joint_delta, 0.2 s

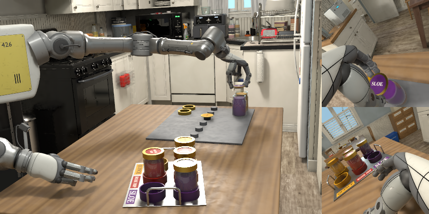R joints 43 33 -67 100 18 -21 109, 625 99 44, -12 88 -47, 99 14 0, 75, tips 11 5 134, 26 97 136, 7 97 136, -11 44 71. L joints -3 85 3 78 49 -74 71, 436 888 145, 0 1 -100, -19 -98 -1, 49, tips 13 -18 134, 26 -83 136, 7 -84 136, -11 -44 67. Torso joints 753. Base. Camera 1614 -247 484, -82 51 -25, 54 84 -6

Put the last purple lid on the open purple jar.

R500500500498501502500500t500500500i500500500m500500500r500500500 L503501483498495513512485t500496500i500502500m500502500r500500500 B500500500
